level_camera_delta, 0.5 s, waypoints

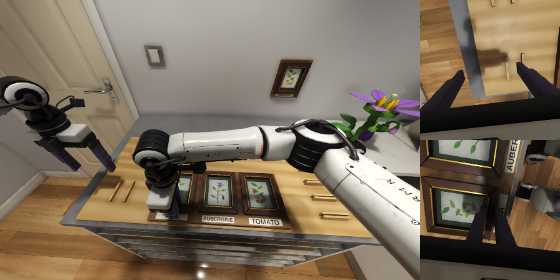R -107 453 183, 0 100 1, -5 0 -100, 19. L -393 388 284, 1 100 0, 100 -1 -5, 116. Base. Head 3 43. Camera 501, 0 68 73, 100 0 0

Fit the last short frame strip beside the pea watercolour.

R500504500500500500489 L500500500 B500500500
